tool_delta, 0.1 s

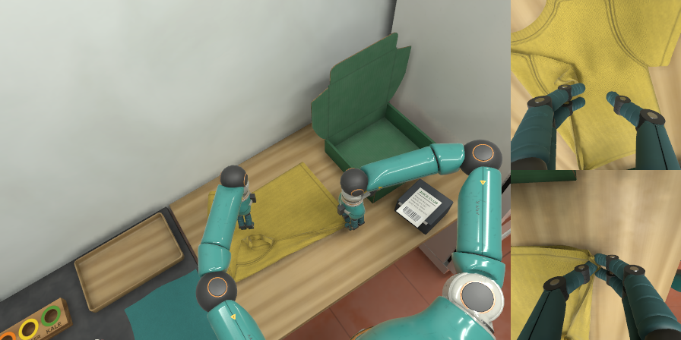R 127 1145 535, 0 100 -1, 52 0 -85, 0, tips 0 -7 146, 12 5 148, -12 5 147. L -187 1109 554, 0 100 1, -2 -1 100, 30, tips 0 24 146, 12 -23 147, -12 -23 147. Base. Camera 1189, -12 83 54, 99 15 0

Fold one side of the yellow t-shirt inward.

R500502509499500500501t500530480i500474485m500475486 L500500500500500500501t500500500i500500500m500500500 B500500500
